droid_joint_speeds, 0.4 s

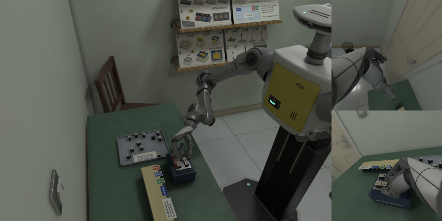R joints 13 51 -51 128 4 -41 107, 517 -111 99, 12 74 -66, 99 -16 0, 11, tips 15 31 134, 17 70 136, 7 48 74, -11 45 68. L joints 16 126 15 113 -83 76 -45, 501 379 583, 68 -32 -66, -19 -94 27, 104, tips 9 10 133, 25 -112 135, 6 -113 135, -11 -113 131. Torso joints 764. Base. Camera 888 542 939, -31 -73 -61, -92 39 0

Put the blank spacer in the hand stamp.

[0.17, 0.24, 0.00, 0.18, 0.24, -0.12, 0.03, 0.89, -0.001, -0.003, 0.000, -0.001, 0.004, 0.000, 0.000, -0.001, 0.009, 0.000, -0.002, 0.003, 0.00, 0.00, 0.00, 0.00, 0.00, 0.00, 0.00, 0.00, 0.000, 0.000, 0.000, 0.000, 0.000, 0.000, 0.000, 0.000, 0.000, 0.000, 0.000, 0.000, 0.002, 0.000, 0.000, 0.000]
